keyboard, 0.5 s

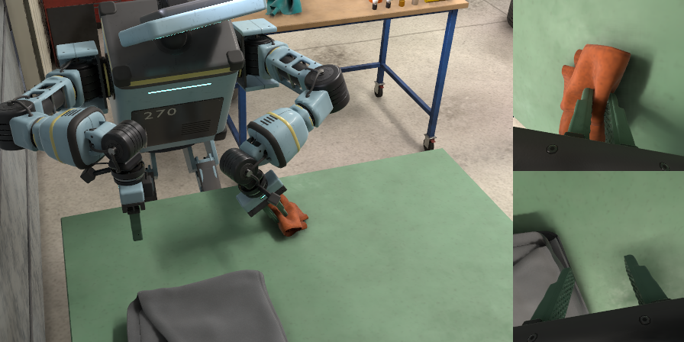R -264 927 1075, 2 100 -9, -24 9 97, 61. L 55 1056 1266, 47 86 19, -79 51 -34, 15. Base. Camera 1091, 0 59 81, 100 0 0

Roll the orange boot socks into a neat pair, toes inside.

L> a46 s20 e1 j1 x6
